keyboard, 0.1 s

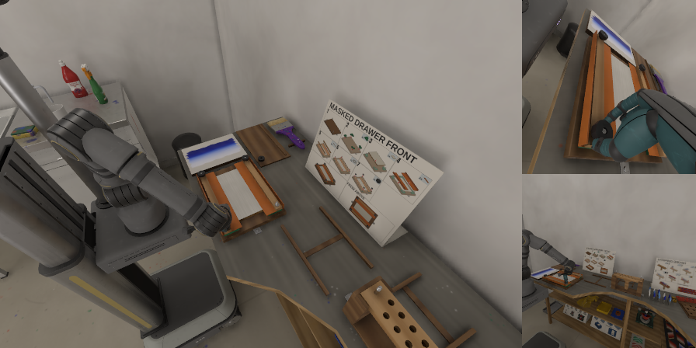R -148 644 419, 0 100 0, 6 0 100, 11, tips 12 23 104, 14 57 105, 6 38 53. Base. Camera 703, -4 71 71, 100 5 0

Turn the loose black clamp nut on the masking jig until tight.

> q3 x11 thumb -1 -6 4 index -1 7 5
